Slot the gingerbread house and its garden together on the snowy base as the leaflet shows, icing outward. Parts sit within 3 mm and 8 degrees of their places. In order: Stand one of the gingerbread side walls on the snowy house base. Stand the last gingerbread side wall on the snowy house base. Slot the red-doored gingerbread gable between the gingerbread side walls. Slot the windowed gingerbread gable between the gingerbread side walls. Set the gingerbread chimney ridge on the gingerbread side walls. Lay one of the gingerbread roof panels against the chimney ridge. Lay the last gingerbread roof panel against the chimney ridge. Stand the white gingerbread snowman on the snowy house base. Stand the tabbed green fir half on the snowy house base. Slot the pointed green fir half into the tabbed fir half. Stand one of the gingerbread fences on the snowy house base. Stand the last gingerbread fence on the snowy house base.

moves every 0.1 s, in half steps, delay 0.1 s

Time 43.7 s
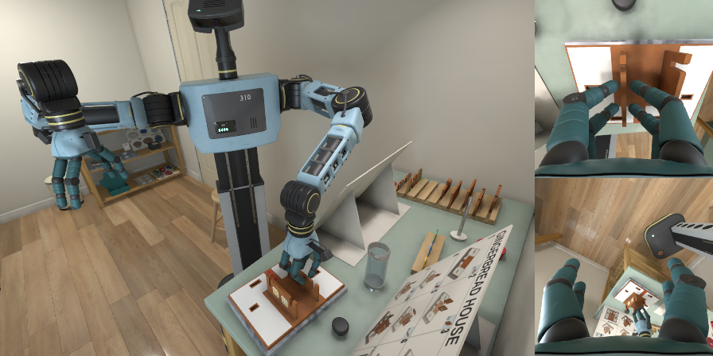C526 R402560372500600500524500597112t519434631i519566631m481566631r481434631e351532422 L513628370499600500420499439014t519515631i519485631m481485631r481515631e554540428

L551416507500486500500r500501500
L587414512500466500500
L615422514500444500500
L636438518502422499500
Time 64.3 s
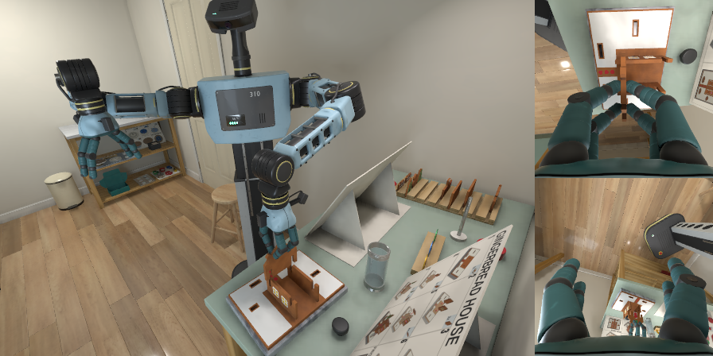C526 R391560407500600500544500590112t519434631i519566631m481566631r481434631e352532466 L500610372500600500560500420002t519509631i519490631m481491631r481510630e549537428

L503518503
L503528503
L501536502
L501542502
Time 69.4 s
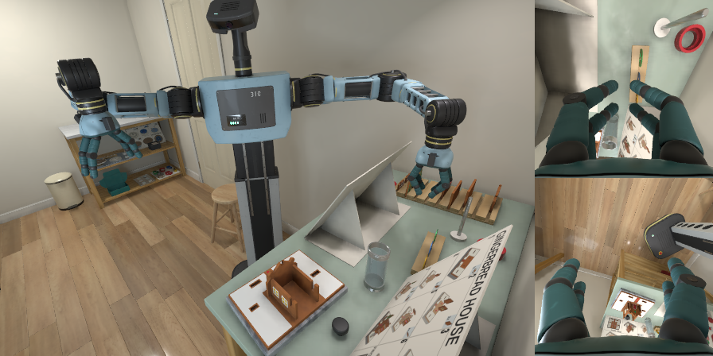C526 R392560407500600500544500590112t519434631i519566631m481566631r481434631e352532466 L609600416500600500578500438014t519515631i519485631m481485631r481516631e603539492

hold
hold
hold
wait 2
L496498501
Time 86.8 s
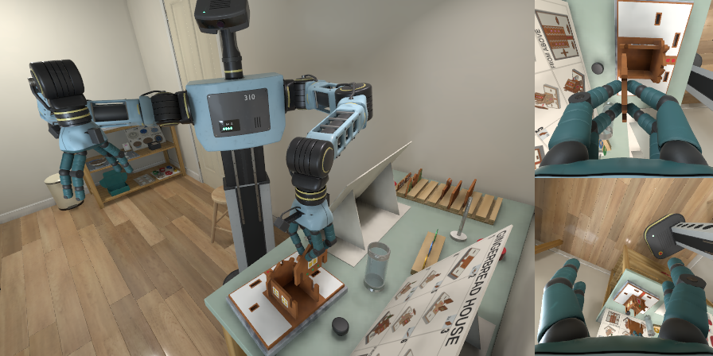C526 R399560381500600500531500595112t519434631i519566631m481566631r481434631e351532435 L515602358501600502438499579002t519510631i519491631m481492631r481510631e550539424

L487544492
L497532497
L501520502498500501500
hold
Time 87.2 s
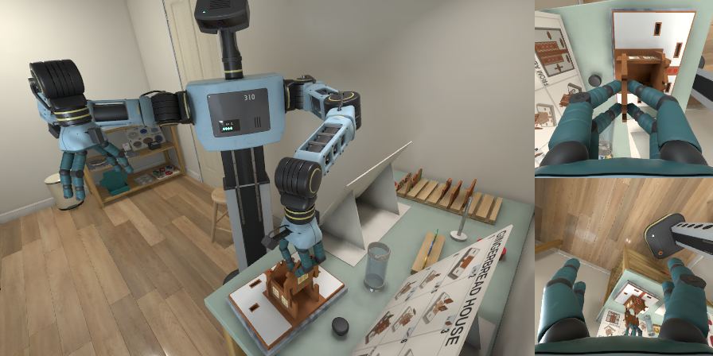C526 R399560381500600500531500595112t519434631i519566631m481566631r481434631e351532435 L512609356501600501439499579002t519510631i519491631m481492631r481510631e546542423

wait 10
L503498503
hold
hold
L506500506
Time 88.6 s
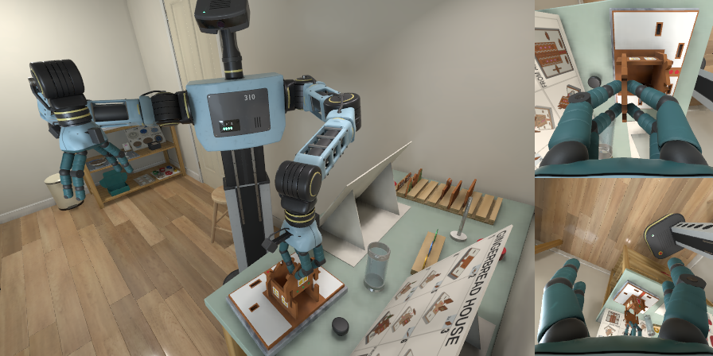C526 R399560381500600500531500595112t519434631i519566631m481566631r481434631e351532435 L512610356501600501439500579002t519510631i519491630m481492631r481510631e547542423

Lt500493497m500512494r500486493
L506502506
L506504504
L504510505
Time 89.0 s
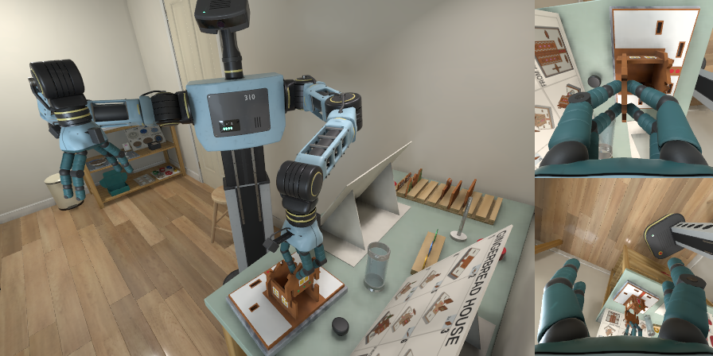C526 R399560381500600500531500595112t519434631i519566631m481566631r481434631e351532435 L513610356501600501439500579002t519510630i519491631m481492631r481510630e548543423

L503518503
L501528504
L501536504
L501542504
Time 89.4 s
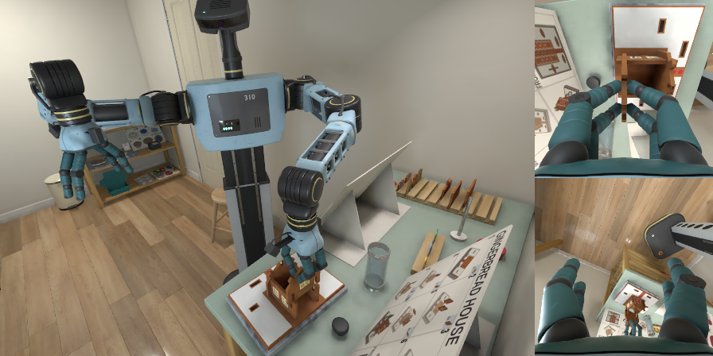C526 R399560381500600500531500595112t519434631i519566631m481566631r481434631e351532435 L513615356501600501439499579002t519510630i519491631m481492631r481510630e547545423

L501544504
L501544504
L501540504
L503530503
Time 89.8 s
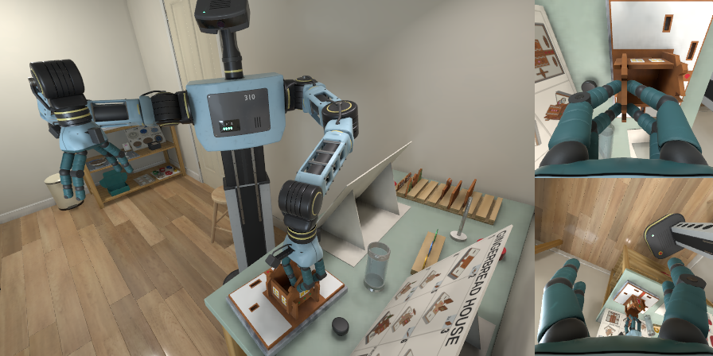C526 R399560381500600500531500595112t519434631i519566631m481566631r481434631e351532435 L513622356501600501439499579002t519509630i519491631m481492631r481510630e545549423

L501520504
L501510504
hold
hold
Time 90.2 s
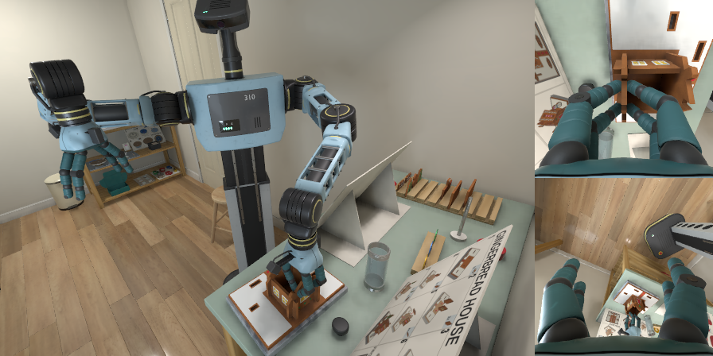C526 R399560381500600500531500595112t519434631i519566631m481566631r481434631e351532435 L513625356501600501439500579002t519509630i519491631m481492631r481510630e545550423

hold
hold
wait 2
Lt500497499i500505498m500507497r500493497
Lt500499500i500501500m500501500r500500499
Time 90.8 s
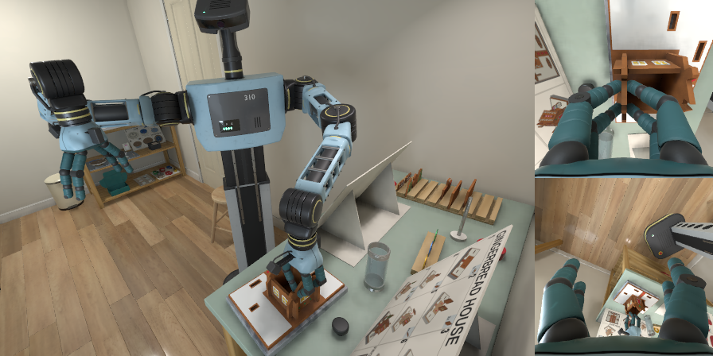C526 R399560381500600500531500595112t519434631i519566631m481566631r481434631e351532435 L513625356501600501439500579002t519510630i519491631m481491631r481510630e545550423

Lt500502500i500498500m500498500r500502500
Lt500504500i500496500m500496500r500504500
Lt500504500
hold
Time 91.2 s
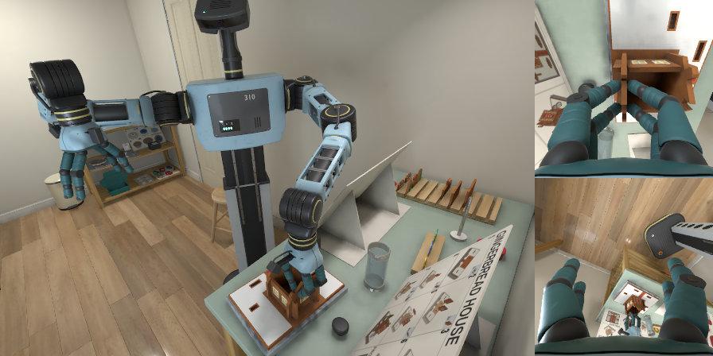C526 R399560381500600500531500595112t519434631i519566631m481566631r481434631e351532435 L513625356501600501439500579009t519513631i519488631m481488631r481513631e545550423

Li500498500m500496500
Lt500501500i500498500m500497500r500501500
L501490502i500498500
L501476502
L506450506500498500500
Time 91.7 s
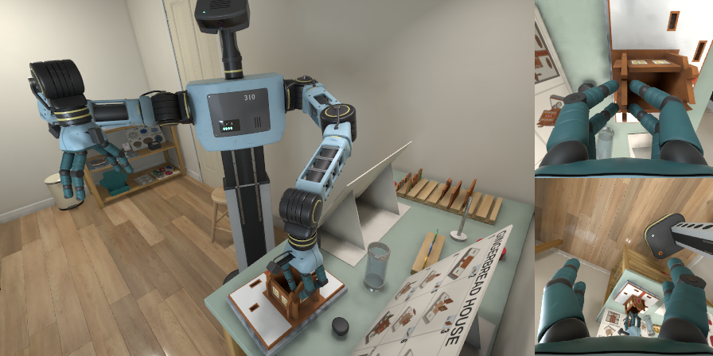C526 R399560381500600500531500595112t519434631i519566631m481566631r481434631e351532435 L513624356501600501439500579014t519515631i519485631m481485631r481515631e545549423

L515420512500492500500r500501500
L539404526501474502500e562442514
L572406547501448502500
L601422564501422502500
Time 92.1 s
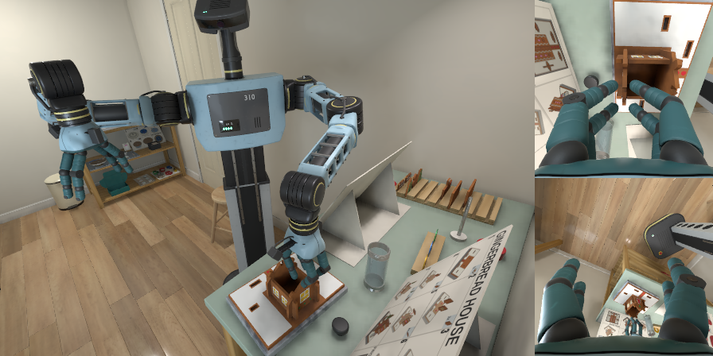C526 R399560381500600500531500595112t519434631i519566631m481566631r481434631e351532435 L516612358500600500432500574014t519515631i519485631m481485631r481515631e555541426

L620442576500404500500
L630458579500396500500
L633472582503396501500
L635480582503400501500
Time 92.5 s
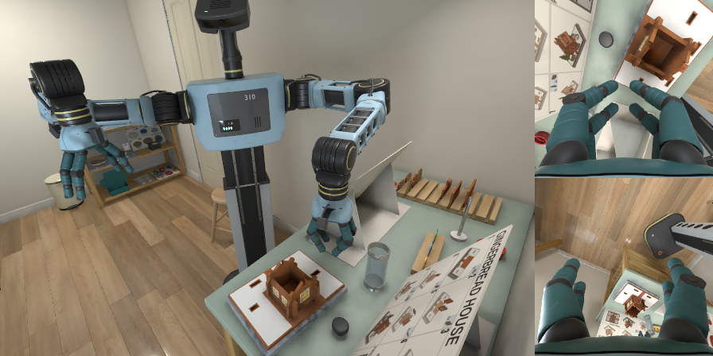C526 R399560381500600500531500595112t519434631i519566631m481566631r481434631e351532435 L536602370500600499404500529014t519515631i519485631m481485631r481516631e575535439

L635488582503406501500
L636494583502414499500
L635498586502422499500
L632498591502428499500
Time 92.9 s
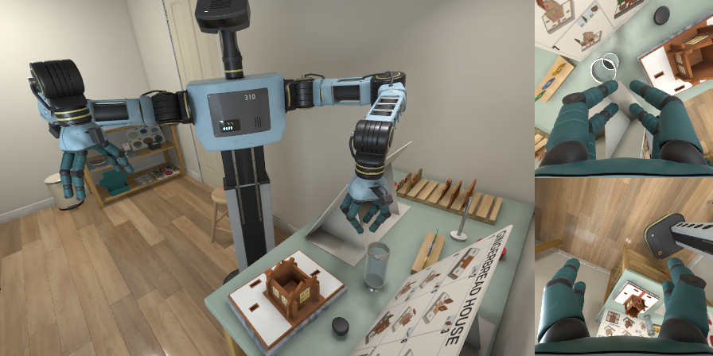C526 R399560381500600500531500595112t519434631i519566631m481566631r481434631e351532435 L558600383499600499403499476014t519515631i519485631m481485631r481516631e589535457

L630500592502434499500
L629500594502438499500
L627500595502442499500
L622500593502448499500
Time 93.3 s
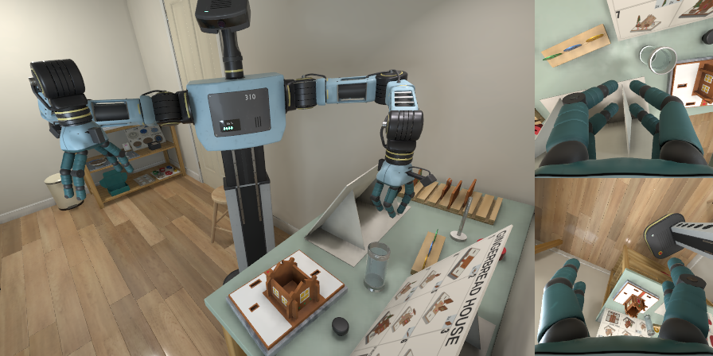C526 R399560381500600500531500595112t519434631i519566631m481566631r481434631e351532435 L579600398499600499419499442014t519515631i519485631m481485631r481516631e596537476

L614502587502456499500
L594502573502466499500
L565502551502476499500
L539500531
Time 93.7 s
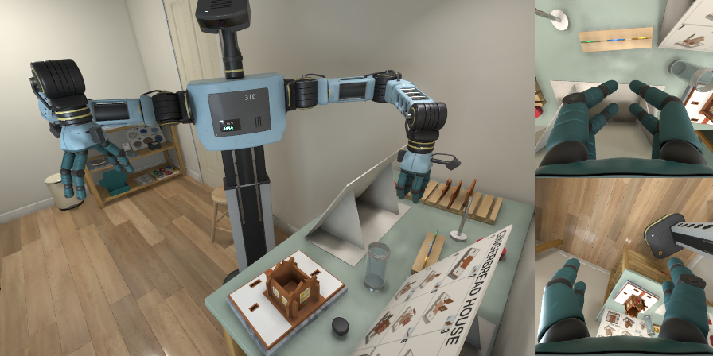C526 R399560382500600500531500595112t519434631i519566631m481566631r481434631e351532435 L597600412499600499435499424014t519515631i519485631m481485631r481516631e597538490

hold
hold
hold
hold
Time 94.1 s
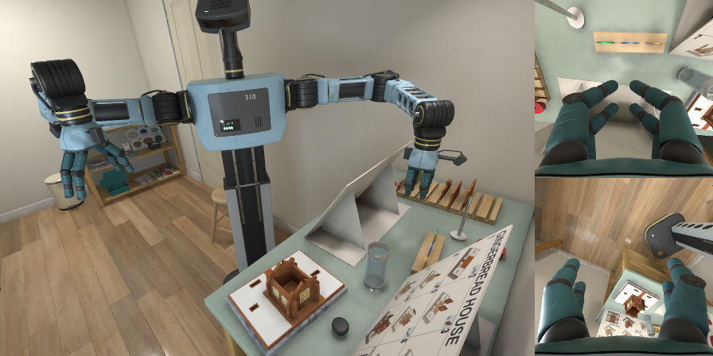C526 R399560381500600500531500595112t519434631i519566631m481566631r481434631e351532434 L601600414499600499438499421014t519515631i519485631m481485631r481516631e597539491

hold
hold
hold
L498498501
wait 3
B500501501
B499509507
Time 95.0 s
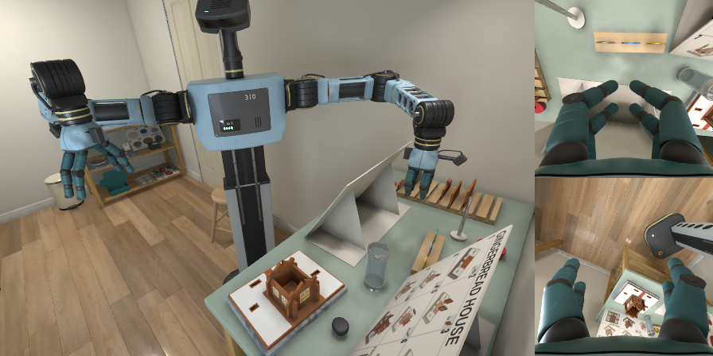C526 R399560381500600500531500595112t519434631i519566631m481566631r481434631e352532434 L601600414500600500438499421014t519515631i519485631m481485631r481516631e597539491

B497521516
B495531523
B495531523
B497521516
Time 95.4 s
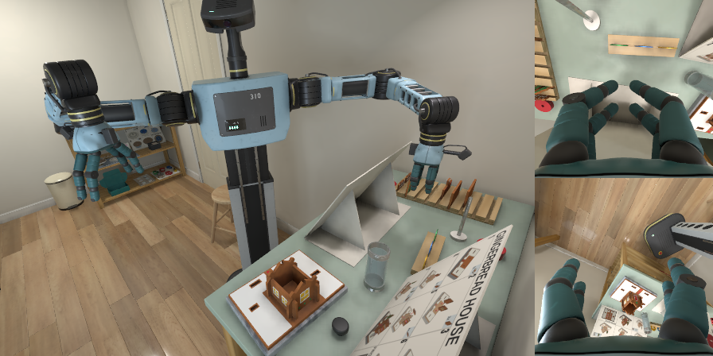C526 R414560381500600500526500597112t519434631i519566631m481566631r481434631e366532432 L613600424500600500442500418014t519515631i519485631m481485631r481516631e608539503

hold
L479490495501500497500
L476490492
hold
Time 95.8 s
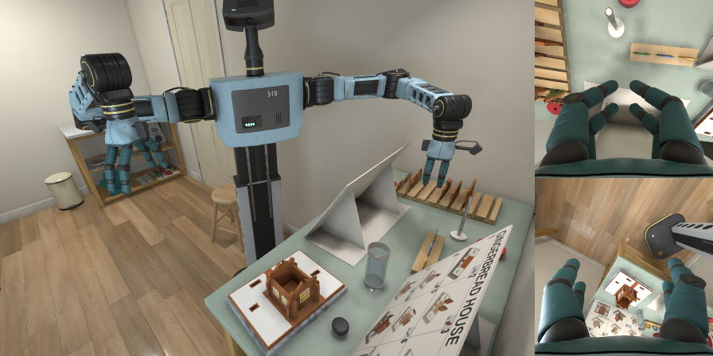C526 R419560382500600500524500597112t519434631i519566631m481566631r481434631e368532432 L618600429500600500444500417014t519515631i519485631m481485631r481516631e609539505

hold
hold
hold
hold
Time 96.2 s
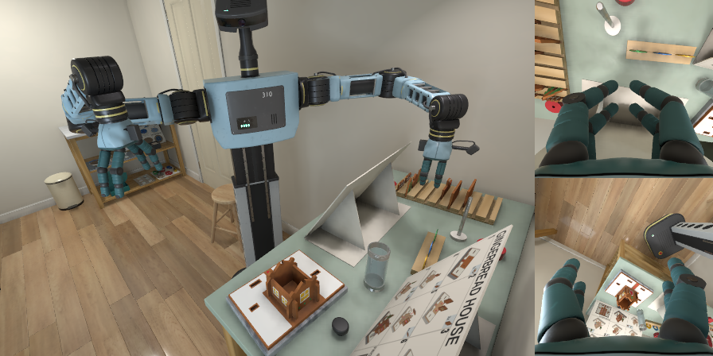C526 R420560382500600500524500597112t519434631i519566631m481566631r481434631e368532431 L618600429500600500444499417014t519515631i519485631m481485631r481516631e609539505

hold
L494496500
hold
hold
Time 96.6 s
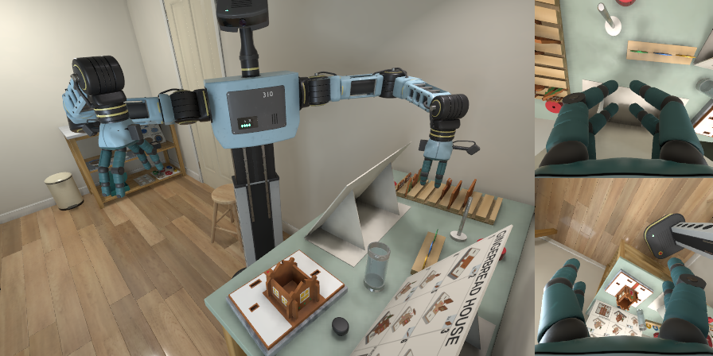C526 R419560382500600500524500597112t519434631i519566631m481566631r481434631e368532431 L618600428500600500444500417014t519515631i519485631m481485631r481516631e609539505

hold
L511502513500494500500
L523504528500488500500
L550508557500472500500
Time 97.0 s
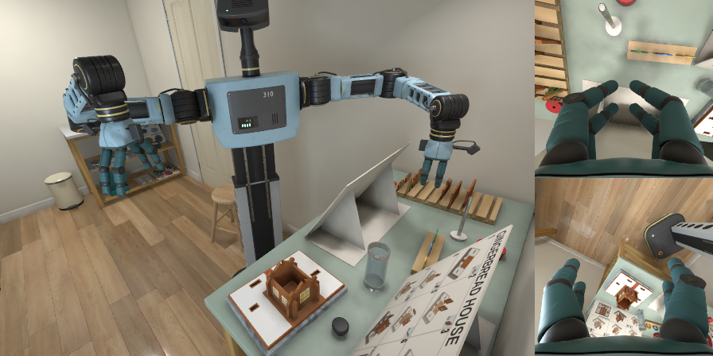C526 R420560382500600500524500597112t519434631i519566631m481566631r481434631e368532431 L619600429500600500445500416014t519515631i519485631m481485631r481516631e609539506

L576514583500454500500
L596518604500436500500
L605522611500424500500
L608520612502414499500
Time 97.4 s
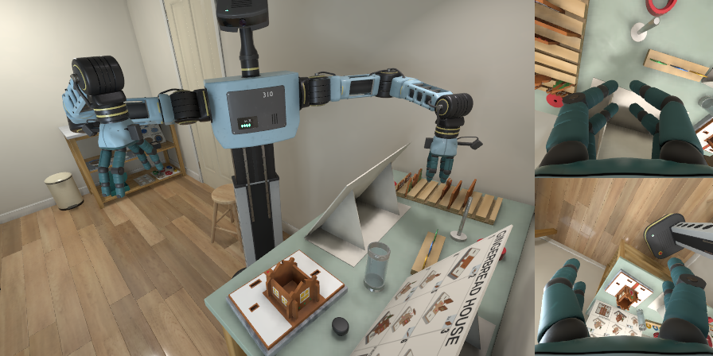C526 R420560382500600500524500597112t519434631i519566631m481566631r481434631e368532432 L631603443499600499470499405014t519515631i519485631m481485631r481516631e607540517

L608520612502408499500
L606520613502406499500
L607522615501408497500e488508526
L604528614501414497500
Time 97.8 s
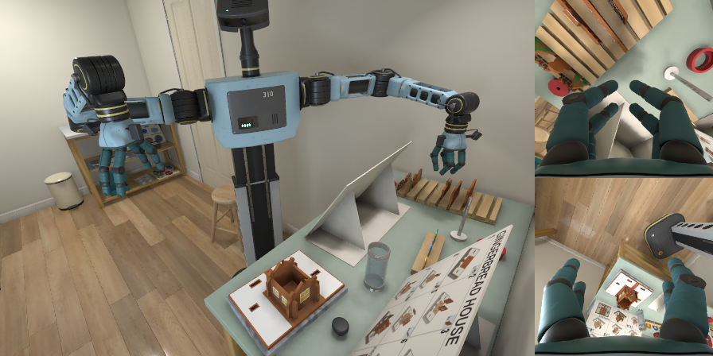C526 R420560382500600500524500597112t519434631i519566631m481566631r481434631e368532431 L650607462499600500522500402014t519515631i519485631m481485631r481516631e605540523

L600538609501422497500
L592548597501434497500
L578554583501448497500
L558556562501464497500
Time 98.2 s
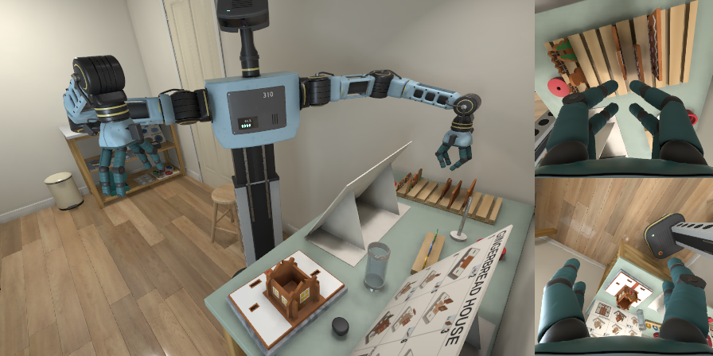C526 R420560382500600500524500597112t519434631i519566631m481566631r481434631e368532431 L666614479499600499562500421014t519515631i519485631m481485631r481516631e606541521

L538552542501478497500
L521540524501488497500
L510528511
hold
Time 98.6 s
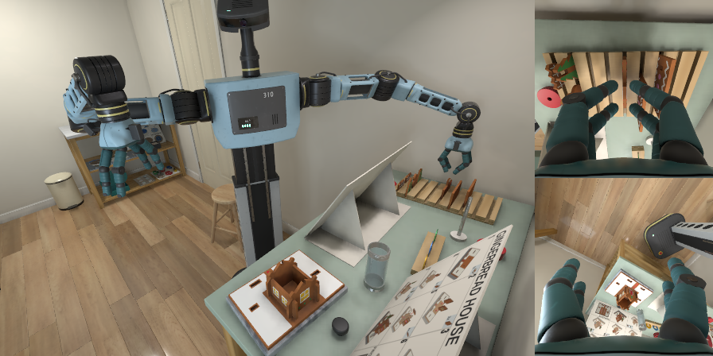C526 R420560382500600500524500597112t519434631i519566631m481566631r481434631e368532431 L673622486499600500572501430014t519515631i519485631m481485631r481516631e607542516

hold
L498500501
hold
hold
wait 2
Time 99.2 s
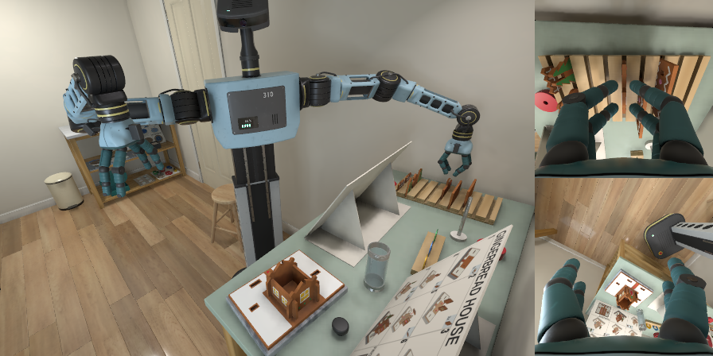C526 R420560382500600500524500597112t519434631i519566631m481566631r481434631e368532431 L673623486500600500572500430014t519515631i519485631m481485631r481516631e607542516

hold
hold
L496498501
L496498499
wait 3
L499512503499498498500
L498526501
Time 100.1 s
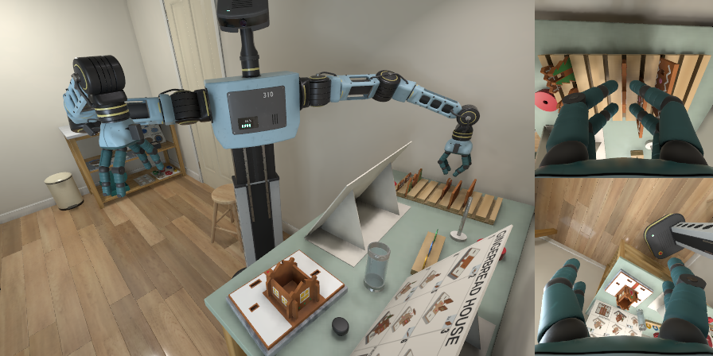C526 R420560382500600500524500597112t519434631i519566631m481566631r481434631e368532431 L673624486500600500572500430014t519515631i519485631m481485631r481516631e607542516

L498534501
L498534501
L499528503
L499520503
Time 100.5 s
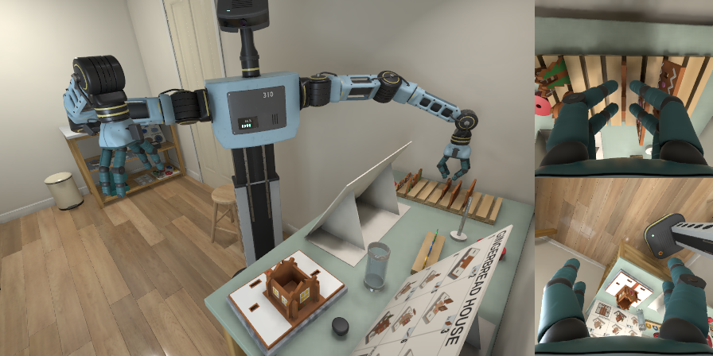C526 R420560382500600500524500597112t519434631i519566631m481566631r481434631e368532431 L673629486500600500572500431014t519515631i519485631m481485631r481516631e608543513

L499510503
hold
L498500501
Lt500496500i500505500m500505500r500496500
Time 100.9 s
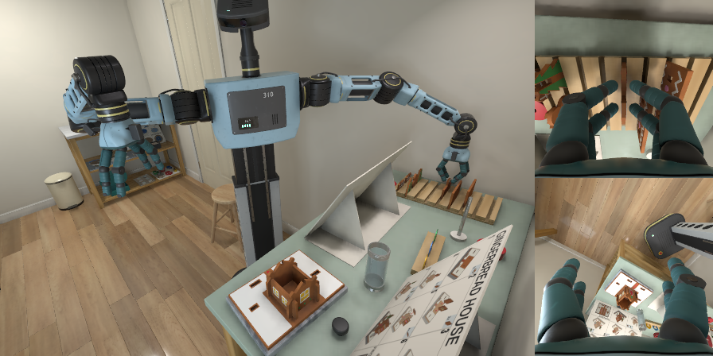C526 R420560382500600500524500597112t519434631i519566631m481566631r481434631e368532431 L673631486500600500572500431014t519515631i519485631m481485631r481516631e608544512

hold
Lt500496500m500505500
Lt500496500i500505500m500505500r500496500
Lt500496500i500505500m500505500r500496500
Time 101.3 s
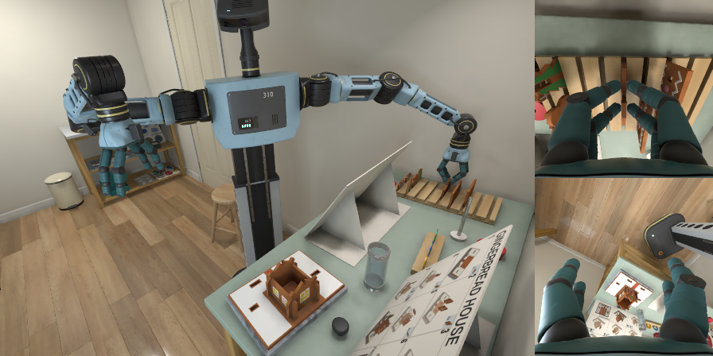C526 R420560382500600500524500597112t519434631i519566631m481566631r481434631e368532431 L673631486500600500572500431004t519510631i519490631m481490631r481512631e608544512

Lt500496500m500506500r500496500
Lt500496500i500505500m500500499r500501500
Lt500499500i500503499m500505498r500496499
L498496501t500496498i500507496m500510495r500491496
L498486501t500497498i500506497m500509497r500492497
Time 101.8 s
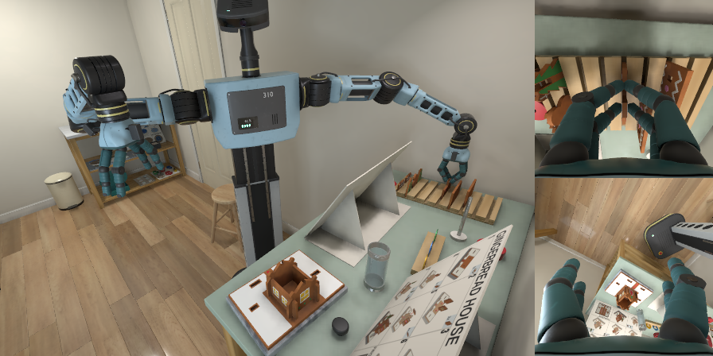C526 R420560382500600500524500597112t519434631i519566631m481566631r481434631e368532431 L673631486500600500572500431000t519507631i519493631m481491631r481511631e608544512

L499472503t500499499i500503498m500506498r500495498
L499464503r500495498
L497462503
L496474501
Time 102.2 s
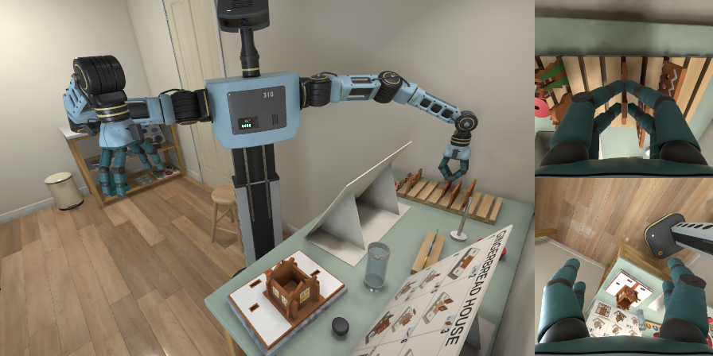C526 R420560382500600500524500597112t519434631i519566631m481566631r481434631e368532431 L673627486500600500572500431000t519507631i519494630m481492632r481511631e608542515

hold
L498494501
hold
hold
